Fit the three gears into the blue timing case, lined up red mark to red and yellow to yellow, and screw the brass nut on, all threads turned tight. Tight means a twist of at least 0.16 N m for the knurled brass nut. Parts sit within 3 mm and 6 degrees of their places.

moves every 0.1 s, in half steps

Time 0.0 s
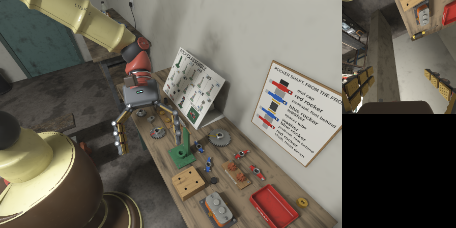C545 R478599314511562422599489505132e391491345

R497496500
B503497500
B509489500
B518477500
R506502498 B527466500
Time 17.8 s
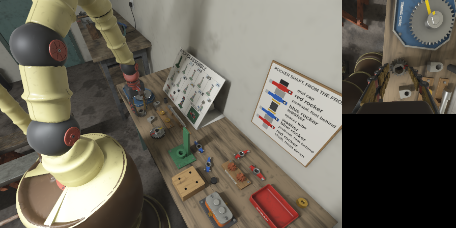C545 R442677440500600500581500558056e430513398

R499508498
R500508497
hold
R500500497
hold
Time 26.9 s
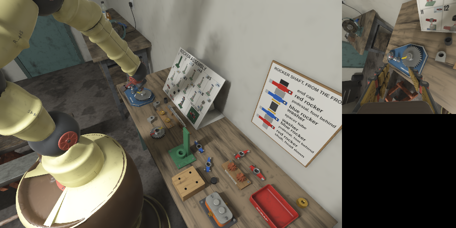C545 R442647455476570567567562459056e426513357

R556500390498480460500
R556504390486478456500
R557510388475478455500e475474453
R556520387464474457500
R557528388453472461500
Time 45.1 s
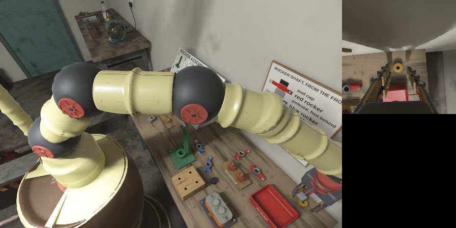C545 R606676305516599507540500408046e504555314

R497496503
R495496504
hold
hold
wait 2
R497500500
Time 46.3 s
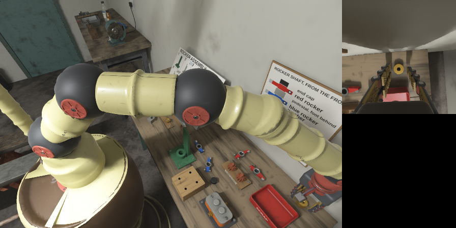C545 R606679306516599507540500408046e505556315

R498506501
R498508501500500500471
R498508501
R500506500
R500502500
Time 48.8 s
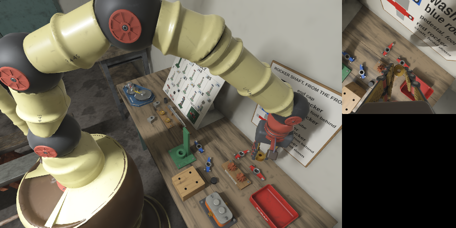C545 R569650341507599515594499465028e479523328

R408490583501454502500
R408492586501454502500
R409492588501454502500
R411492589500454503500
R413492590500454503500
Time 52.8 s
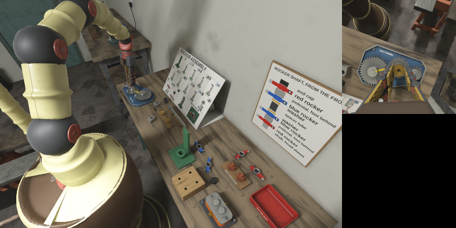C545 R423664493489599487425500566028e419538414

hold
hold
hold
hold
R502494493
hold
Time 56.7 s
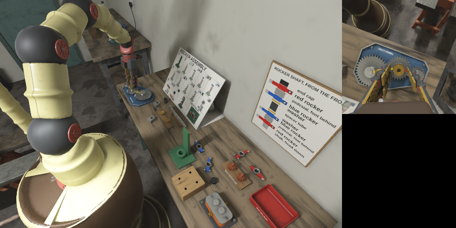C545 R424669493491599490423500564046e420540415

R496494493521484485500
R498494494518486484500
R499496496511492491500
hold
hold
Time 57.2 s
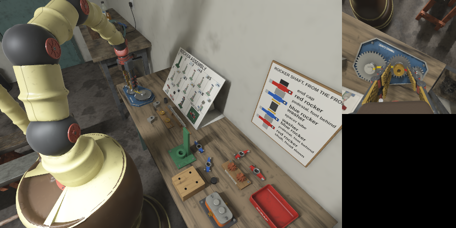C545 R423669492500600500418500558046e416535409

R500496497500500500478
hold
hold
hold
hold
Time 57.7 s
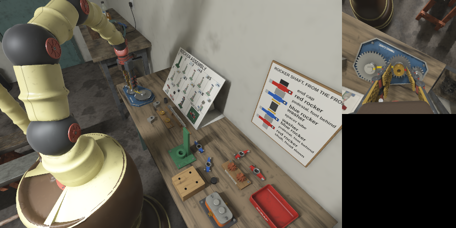C545 R423669492500600500418500558040e416535409

hold
hold
hold
hold
hold
R500496497500546500500
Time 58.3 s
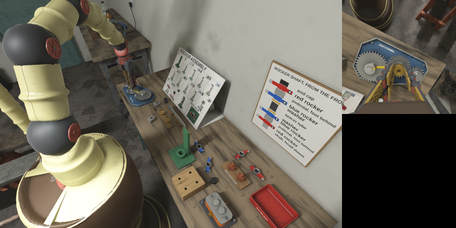C545 R423669492500600500418500558029e416535409

R500498497500592500500
R500498497502618499500
R500498497500620500500
R500498497500620500500
R500498497500620500500
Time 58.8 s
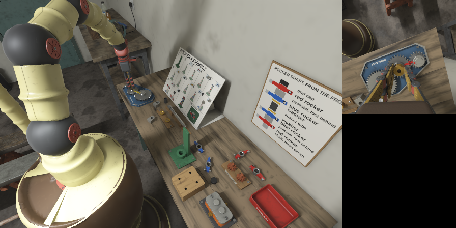C545 R423669492500600500496500600029e416535409

R500498497500620500500
R500498497500616500500
R500496497500590500500
R500496497500560500500
R500496497500544500500
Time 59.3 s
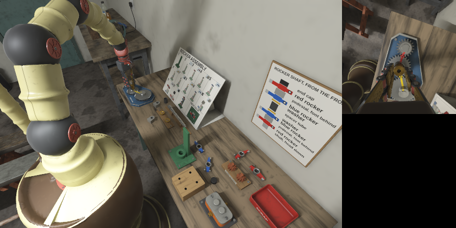C545 R423669492500600499572500570029e416535410

R500496497500540500500
R500496497500540500500
R500496497500540500500
R500496497500540500500
R500496497500538500500
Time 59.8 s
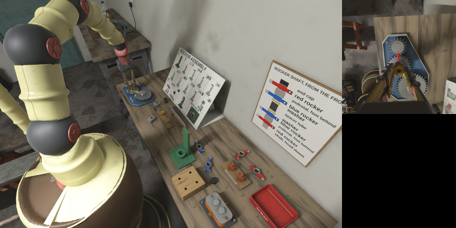C545 R423669492500600499591500541029e416535410

R500496497500538500500
R500496497502540499500
R500496497502540499500
R500496497500540500500
R500496497500540500500
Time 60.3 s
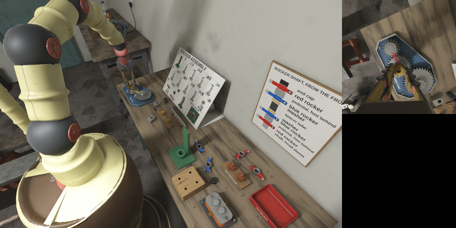C545 R423669492500600500600500508029e416534410

R500496497500540500500
R500496497501540502500
R500496497500540500500
R500496497502538499500
R500496497502544499500
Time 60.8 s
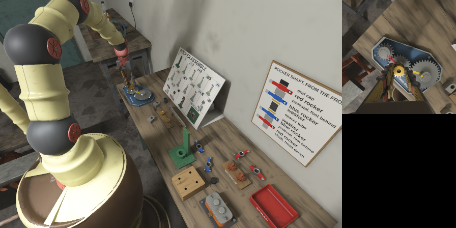C545 R423669492500600499596500473029e416534410

R500496497500570500500
R500496497500598500500
R500498497500616500500
R500496497502620499500
R500496497500620500500
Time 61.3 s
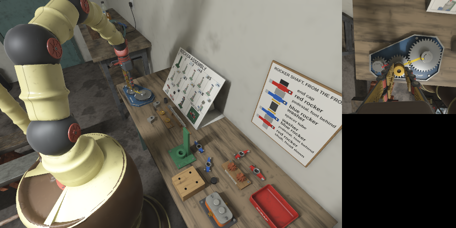C545 R423669492500600499547500412029e416534410

R500498497500620500500
R500498497500620500500
R500496497502620499500
R500496497502620499500
R500498497502620499500
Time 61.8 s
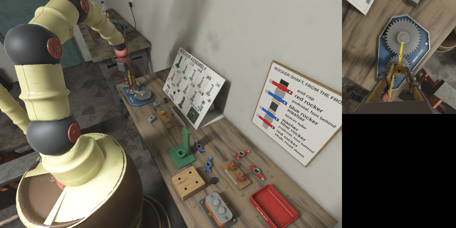C545 R423669492500600500448500415029e416534410

R500498497500620500500
R500498497500612500510
R500496497500574500508
R500496497502532499500
Re500518503
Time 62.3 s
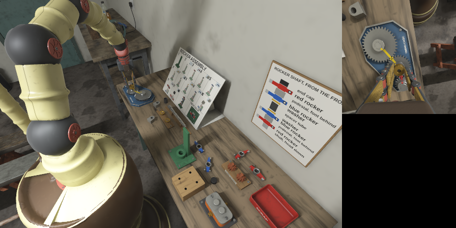C545 R423669492500600500404500473029e416534410

hold
hold
R499496498500492500500
R499496498500454500500
R500496497500410500500
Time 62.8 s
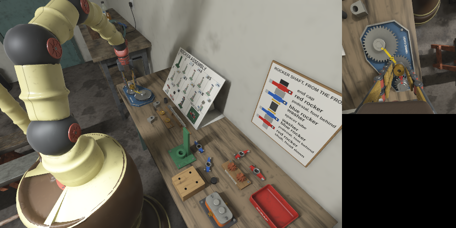C545 R423670492500600500407500463037e416535410

R500494497500384500500
R500496497500380500500
R500496497500380500500
R500498497500380500500
R500496497500380500500
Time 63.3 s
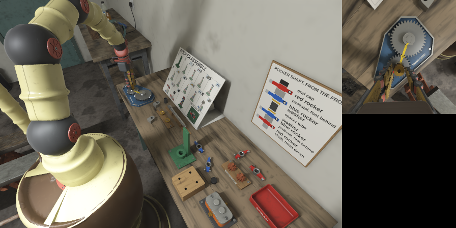C545 R423670492500600500483500401037e416534410

R500496497500380500500
R500496497500378500500
R500496497500378500500
R500496494500380500500
R499496496500380500500
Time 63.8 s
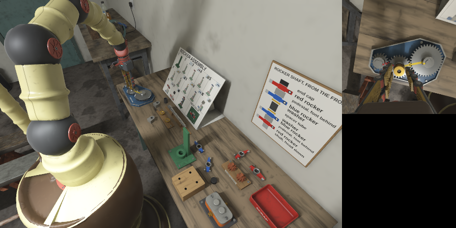C545 R423670492500600500577500436037e416534410

R500496497500380500500
R500496497500380500500
R500496497500380500500
R500496497500380500500
R500496497500380500500
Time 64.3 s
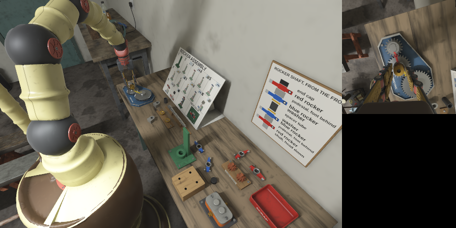C545 R423669492500600500594500534037e416534410

R500496497500380500500
R500496497500378500500
R499496498502378499500
R499496498502380499500
R500496497500380500500
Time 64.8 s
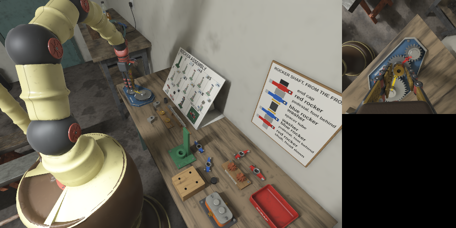C545 R423670492500600500518500598037e416534410

R500496497500380500500
R500496497500388500500
R500496497500426500500
R499496496500468500500
hold
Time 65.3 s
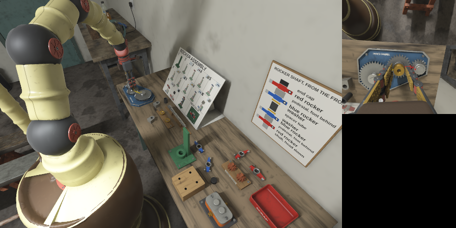C545 R423670492500600499446500584037e416534411

R500496497500500500487
R500496497
hold
hold
hold
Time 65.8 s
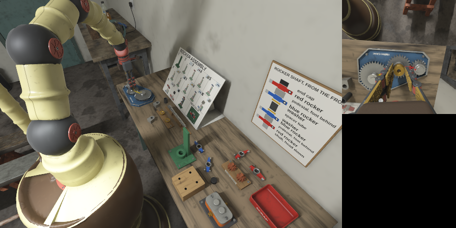C545 R423670492500600499446501584029e416534411

hold
hold
hold
R500496497500546500500
R500496497500594500500
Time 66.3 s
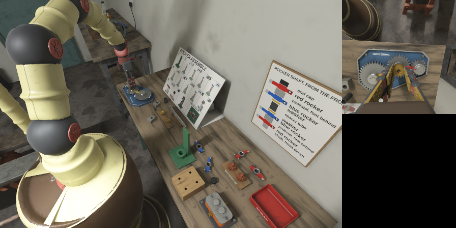C545 R423670492500600499454501589029e416534411

R500496497502620499500
R500496497502620499500
R500496497500620500500
R500496497501620502500
R500496497501620502500
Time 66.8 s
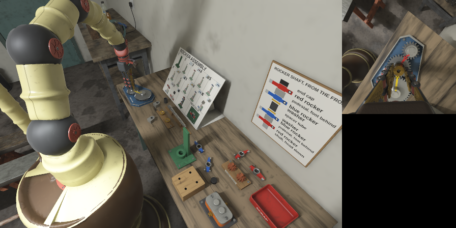C545 R423670492500600500553500585029e416534411

R500496497500622500500
R500496497500622500500
R500496497500620500500
R500496497502620499500
R500496497502620499500
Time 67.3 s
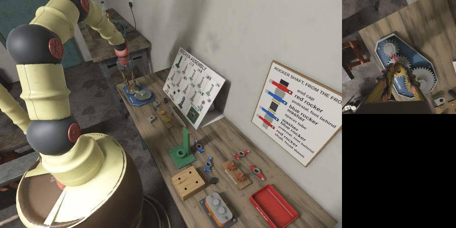C545 R423670492500600499600500497029e416533411

R500496497502622499500
R499496498500620500500
R499496498500620500500
R500496497500620500500
R500496497502622499500
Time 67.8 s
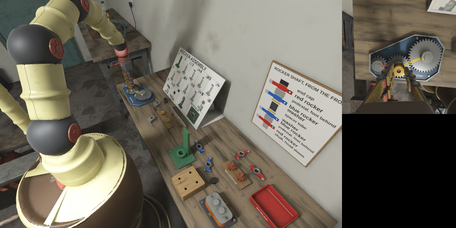C545 R423670492500600499548499412029e416533411

R500496497502622499500
R500496497502620499500
R502496499500620500500
R502496499500620500500
R502496499502620499500
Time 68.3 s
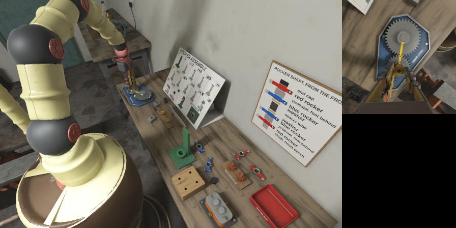C545 R423670492500600499448499415029e416533411

R502496499502620499500
R500496497502614499510
R500496497502576499509
hold
hold
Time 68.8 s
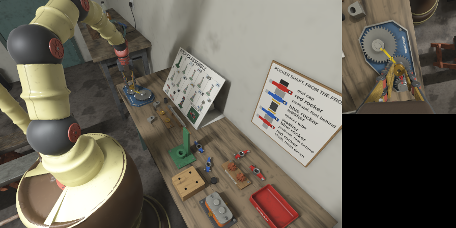C545 R423670492500600500404500473030e416533411

R500496497
R500496497500500500500
R500496497500492500500
R500496497500454500500
R500496497500410500500
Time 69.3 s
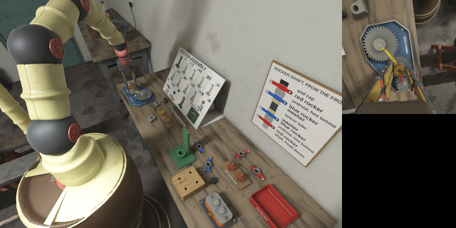C545 R423670492500600500407500462038e416533411

R500496497500386500500
R499496496500380500500
R499496496500380500500
R500496497500380500500
R500496497500380500500
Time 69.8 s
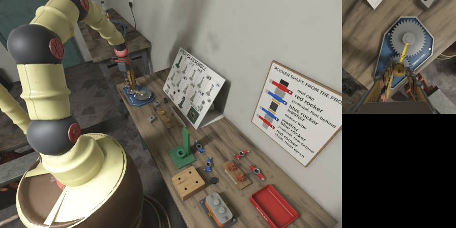C545 R423670492500600500483500401038e416533411

R500496497500380500500
R500496497500380500500
R500496497500378500500
R500496497500378500500
R500496497500380500500
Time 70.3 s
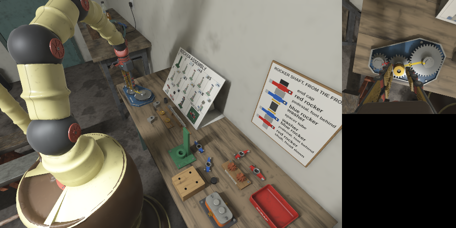C545 R423670492500600500577500436038e416533411

R500496497500380500500
R500496497500380500500
R500496497500380500500
R500496497500380500500
R500498497500380500500
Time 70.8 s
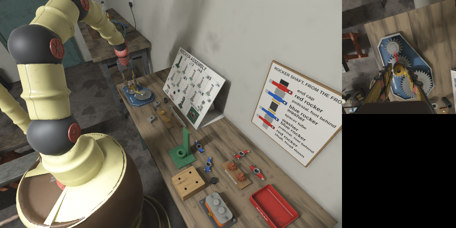C545 R423670492500600500594500534038e416533411

R500496497500380500500
R500496497500380500500
R499496498500380500500
R499496496500378500500
R499496496500378500500
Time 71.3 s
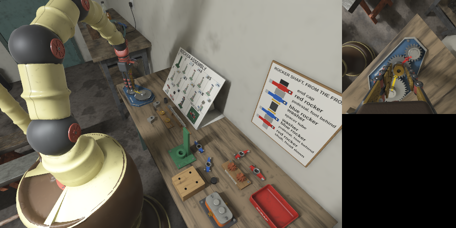C545 R423670492500600499518501598038e416533412

R500496497500380500500
R500496497500388500500
R500496497500426500500
hold
R500496497501494502500
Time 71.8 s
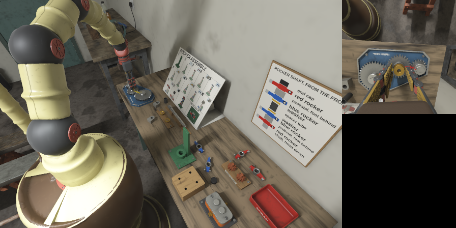C545 R423670492500600499447501585038e416533412

R500496497501500502487
hold
hold
hold
hold
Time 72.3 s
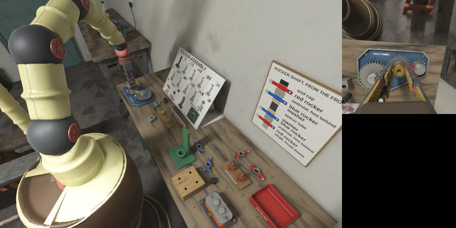C545 R423670492499600500447500585033e416533412

hold
hold
hold
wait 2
R499496496502546499500
R499498496500592500500
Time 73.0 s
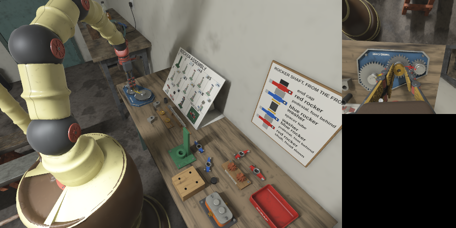C545 R423670492500600500455500589029e416532411

R500498497500618500500
R500498497500620500500
R500498497500622500500
R499498498500622500500
R499498498500620500500
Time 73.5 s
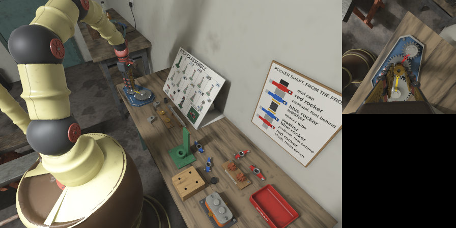C545 R423670492500600500554500584029e416532412

R499498498500620500500
R500498497501620502500
R500498497501620502500
R500498497500620500500
R499498498500622500500
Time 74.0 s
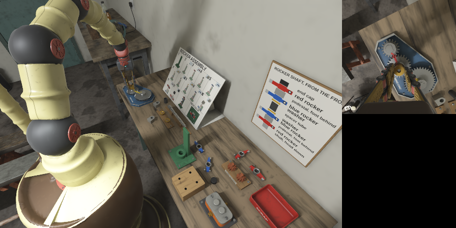C545 R423670492500600500600500497029e416533412

R500498497500622500500
R502498499502620499500
R502498499502620499500
R502498499502620499500
R502498499500622500500
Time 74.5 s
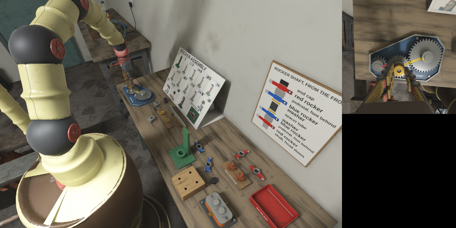C545 R423670492500600499548499412029e416533412

R502498499500622500500
R502496499502622499500
R500496497502620499500
R500496497502620499500
R502496496502620499500
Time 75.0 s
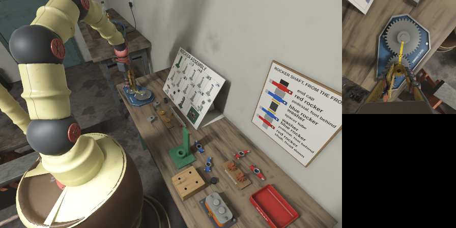C545 R423670492500600499448499415029e416533412

R502496496502620499500
R502496496502614499510
R502496496500574500508
R500496497500532500500
hold
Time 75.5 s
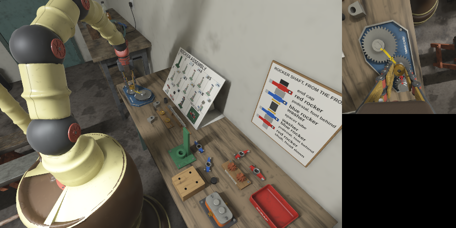C545 R423670492499600499404499473033e416532412

R499496498
hold
R500496497500492500500
R500496497500454500500
R500496497500410500500
